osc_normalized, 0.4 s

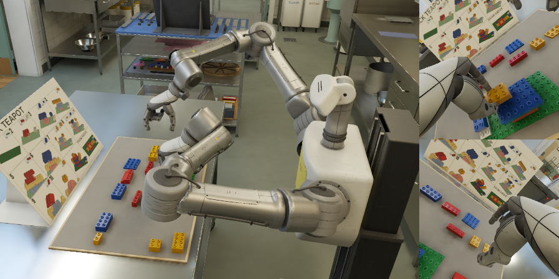R 633 -186 1005, -1 0 -100, 99 11 -1, 46, tips 12 8 134, 17 93 135, 7 47 80, -11 43 71. L 543 -21 938, 0 0 -100, -100 -6 0, 15, tips 15 -28 134, 16 -70 135, 7 -48 68, -11 -47 60. Base. Camera 242 1046 1702, 14 -85 -50, -98 -18 3

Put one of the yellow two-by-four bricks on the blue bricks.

[0.082, -0.087, 0.005, 0.001, -0.003, 0.006, 0.12, 0.000, 0.000, 0.000, 0.000, 0.000, 0.000, 0.000, 0.000, 0.000, 0.000, 0.000, 0.000, -0.048, -0.332, -0.044, 0.001, 0.007, -0.011, 1.00, 0.000, 0.005, 0.001, 0.002, 0.000, 0.000, 0.000, 0.000, 0.000, 0.000, 0.000, 0.000, 0.000, 0.000, 0.000]
